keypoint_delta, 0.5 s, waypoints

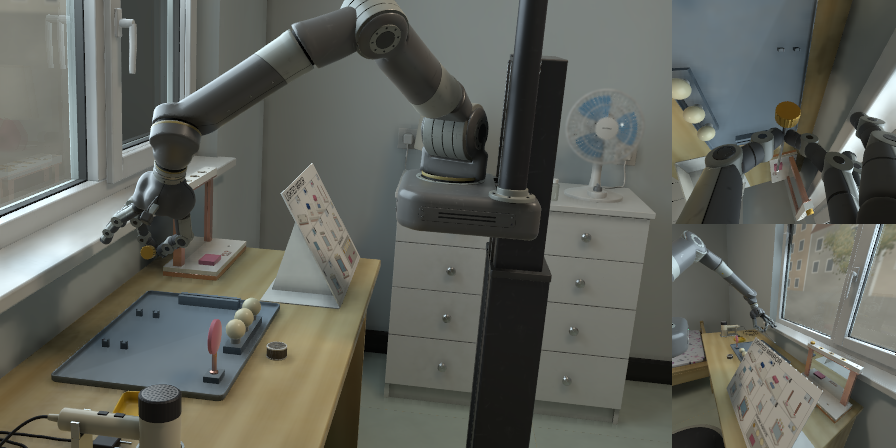R -329 450 1523, -21 89 40, -94 -29 15, 0, tips 0 -13 175, 30 95 176, 0 10 177, -30 95 176. Base. Camera 653, 1 25 97, 100 -5 0

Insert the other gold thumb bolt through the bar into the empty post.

R500409503502501500494498502t500513495i500500500m500481490r500500500 B500500500
